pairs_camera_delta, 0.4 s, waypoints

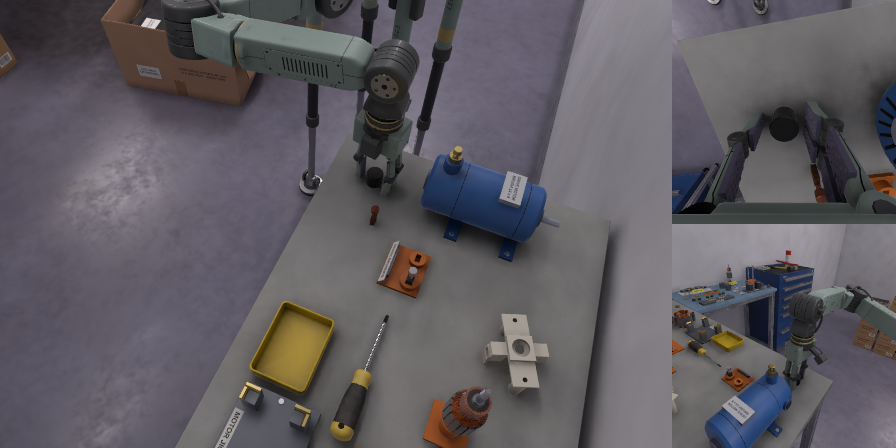R 73 -91 948, -4 54 84, 85 46 -26, 47. Camera 768, 4 -54 -84

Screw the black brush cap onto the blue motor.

rotation rx=+0.0 ry=+0.1 rz=+0.1 grip=-41
